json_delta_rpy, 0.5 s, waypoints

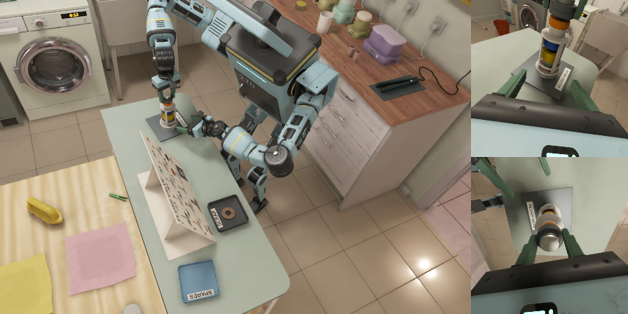R 419 -236 179, 0 0 -100, 100 -7 0, 48. L 398 -129 90, 16 -90 -40, -99 -17 -1, 88. Base. Camera 1104 722 1241, -50 -38 -78, -71 70 11

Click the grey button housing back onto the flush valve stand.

{"right": {"position": {"x": -1.1, "y": -0.4, "z": 2.0}, "rotation": {"roll": 0.0, "pitch": 0.1, "yaw": 0.0}, "grip": 0.37}, "left": {"position": {"x": 1.6, "y": -0.4, "z": 0.0}, "rotation": {"roll": 0.0, "pitch": 0.1, "yaw": 0.0}}, "base": {"forward": -0.1, "left": 0.3, "turn_left": 0.0}}
